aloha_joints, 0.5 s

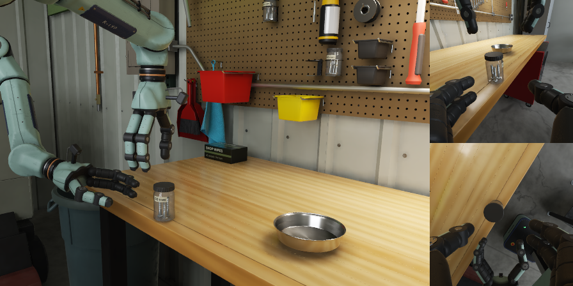R joints 3 22 11 89 -51 88 142, 587 -271 162, -1 0 -100, -89 -46 0, 96, tips 0 -60 176, 15 59 178, -15 59 178. L joints -4 50 23 131 -10 -57 77, 538 -188 59, 49 -83 -25, -86 -51 3, 95, tips 0 60 177, 15 -58 178, -15 -58 178. Torso joints 455. Camera 115 -1002 352, 67 73 -18, 74 -67 1
[-0.067, 0.870, 0.406, 2.282, -0.176, -0.987, 1.345, 0.62, 0.000, 0.060, 0.177, 0.015, -0.058, 0.178, -0.015, -0.058, 0.178, 0.055, 0.389, 0.196, 1.552, -0.884, 1.532, 2.483, 0.63, 0.000, -0.060, 0.176, 0.015, 0.059, 0.178, -0.015, 0.059, 0.178, 0.455]

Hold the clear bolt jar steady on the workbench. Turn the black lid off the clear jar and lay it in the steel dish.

[-0.055, 0.918, 0.402, 2.272, -0.185, -1.057, 1.332, 0.63, 0.000, 0.060, 0.176, 0.015, -0.059, 0.178, -0.015, -0.059, 0.178, 0.045, 0.391, 0.180, 1.570, -0.868, 1.492, 2.615, 0.64, 0.000, -0.060, 0.176, 0.015, 0.059, 0.178, -0.015, 0.059, 0.178, 0.455]
